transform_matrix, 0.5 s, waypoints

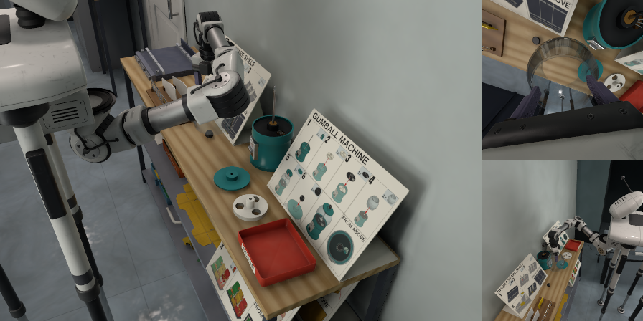R 632 189 265, 0 -1 -100, 60 -80 1, 89. Camera 197 -964 909, 34 72 -60, 91 -42 0
matrix: 0.803 0.596 0.003 0.632 0.596 -0.803 -0.007 0.189 -0.002 0.007 -1.000 0.265; gripper: 0.089

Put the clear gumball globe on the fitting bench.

matrix: 0.843 0.539 0.002 0.623 0.539 -0.843 -0.007 0.193 -0.002 0.007 -1.000 0.178; gripper: 0.093
